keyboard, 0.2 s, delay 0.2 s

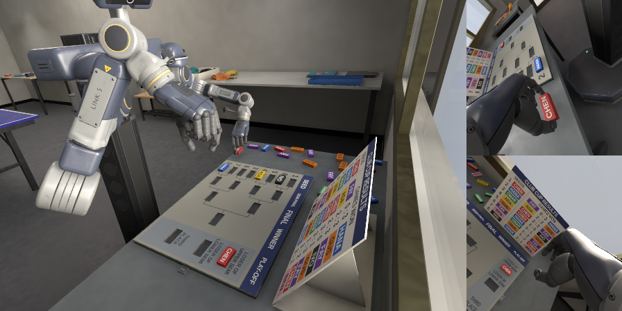R -82 211 485, 0 100 0, 97 0 -25, 17, tips 15 24 124, 15 69 125, 7 43 74, -10 40 66, -22 39 60. L -15 518 1125, 0 100 0, 36 0 93, 36, tips 15 -11 124, 15 -81 125, 6 -43 69, -10 -40 61, -21 -39 55. Base. Camera 546, -3 44 90, 100 7 0

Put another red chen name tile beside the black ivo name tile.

R> x1 L> d30 r2 s42 e1 x14 thumb 0 2 0 index -1 -2 0 middle 0 0 2 ring -1 -1 2 little 0 -1 1
